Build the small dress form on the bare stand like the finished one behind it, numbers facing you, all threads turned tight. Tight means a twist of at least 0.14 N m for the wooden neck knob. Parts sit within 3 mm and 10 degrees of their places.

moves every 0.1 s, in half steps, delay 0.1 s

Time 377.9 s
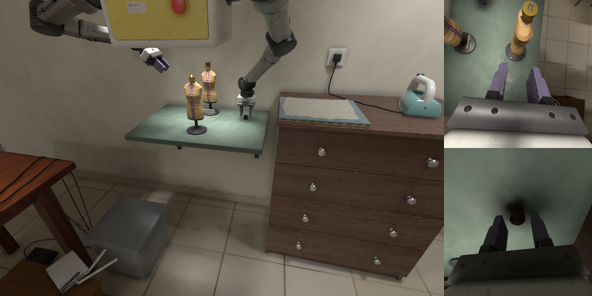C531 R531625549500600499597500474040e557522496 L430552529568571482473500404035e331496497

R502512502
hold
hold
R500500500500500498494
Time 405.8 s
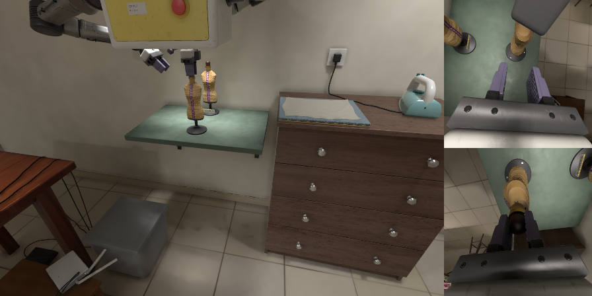C531 R462557517500600500522500597024e536476514 L430552529568571482473500404035e331496497

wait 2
R500500500500546500500e500498502
R500500500500590500500
R500500500500608500500
R500500500500608500500e502506500
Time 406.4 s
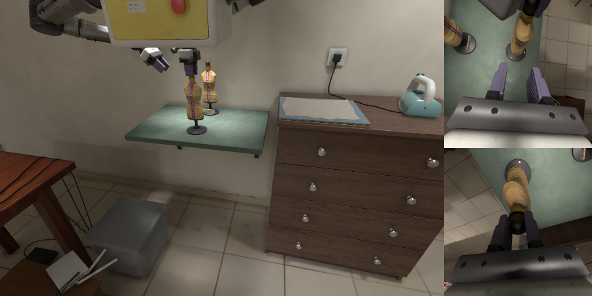C531 R462557517500600500553500585024e536477514 L430552529568571482473501404035e331496497

R500500502500610500500
R500500502500610500500
R502500502500610500500
R502500502500610500500
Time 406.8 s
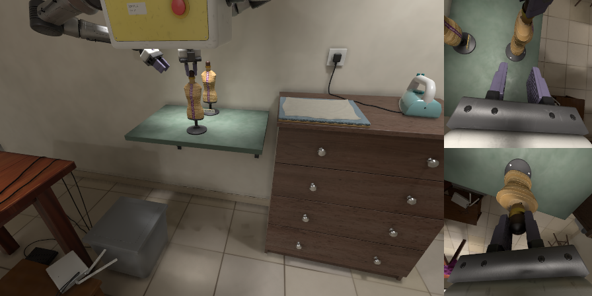C531 R462557517500600500598500519024e537479514 L430552528568571482473500404035e331496497

R502500502500610500500e506510498
R502500502500608500500
R502500502500608500500
R502500502500610500500e502508500
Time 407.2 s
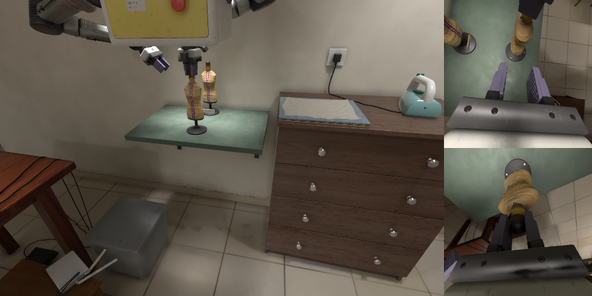C531 R462557517500600500581500441024e538482514 L430552529568571482474501404035e331495497

R502500502500610500500
R502500500500610498500
R504500500500610498500
R504500500500610500500
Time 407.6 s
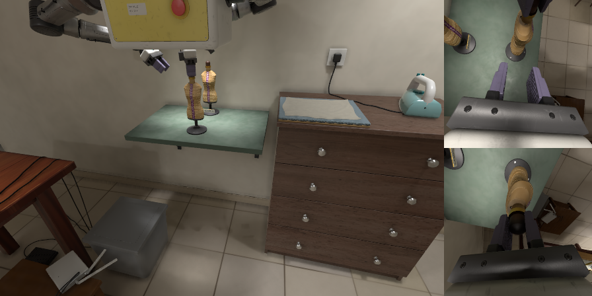C531 R462557517500600500512500401024e539484513 L430552528568571482473500404035e331496497

R504500500500610500500
R502500500500610500500e502512498
R502500500500610500500
R502500500500610500500
